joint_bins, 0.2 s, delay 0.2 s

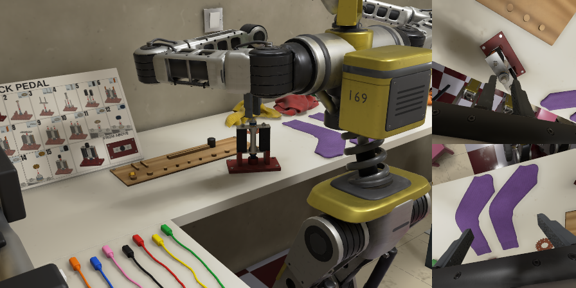R joints 101 78 -79 132 -74 105 -124, 299 -291 1052, 0 0 -100, 0 100 0, 110. L joints 88 27 -81 124 93 -97 -69, 307 56 988, 0 0 -100, 25 -97 0, 26. Torso joints 411. Base. Camera -619 805 1347, 78 -52 -36, -57 -82 -3

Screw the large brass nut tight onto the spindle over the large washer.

128 128 128 128 128 128 128 255 126 150 129 129 127 128 159 67 128 128 128 128
